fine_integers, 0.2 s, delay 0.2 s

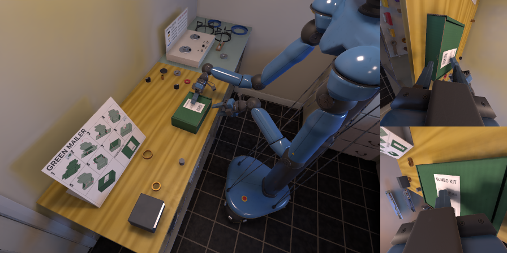R 606 -114 98, 24 68 -70, -5 -71 -70, 0. L 448 -35 149, 80 -17 -57, 56 -12 82, 50. Base. Camera 450 782 1003, 11 -61 -79, -97 -22 3
60589,-11413,9813,-23507,1731,-2658,0,44825,-3514,14892,17754,14373,7508,5035,0,0,0

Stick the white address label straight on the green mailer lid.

56773,-10635,10638,-23510,1720,-2646,0,44666,-3294,15067,17774,14414,7509,5035,-11,-1,3
